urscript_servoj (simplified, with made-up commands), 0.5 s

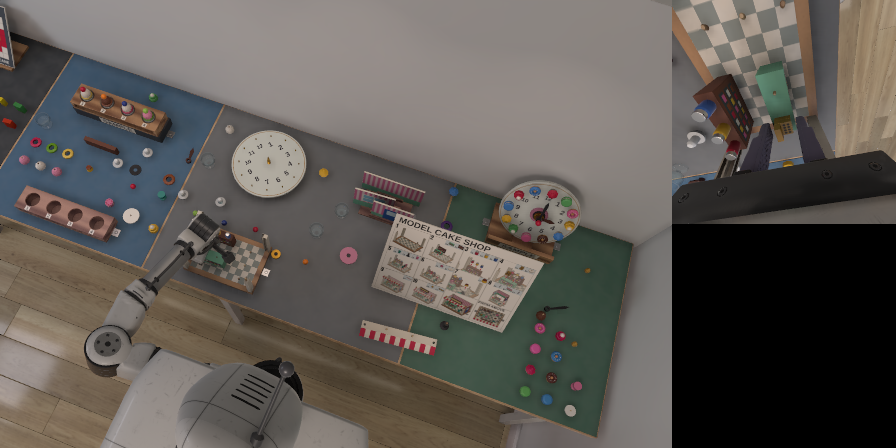R joints -102 102 103 116 -83 -76 -106, 549 363 75, 0 21 -98, -100 0 0, 32. Torso joints 645. Base. Camera 186 -117 1643, 34 9 -94, 35 -94 3
servoj([-1.7729, 1.7826, 1.7962, 2.0217, -1.4514, -1.3271, -1.8431])
rq_move(181)
set_torso([0.645])
set_base([0.000, 0.000, 0.0000])

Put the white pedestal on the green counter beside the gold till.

servoj([-1.7859, 1.8111, 1.7375, 2.0398, -1.5025, -1.3584, -1.8089])
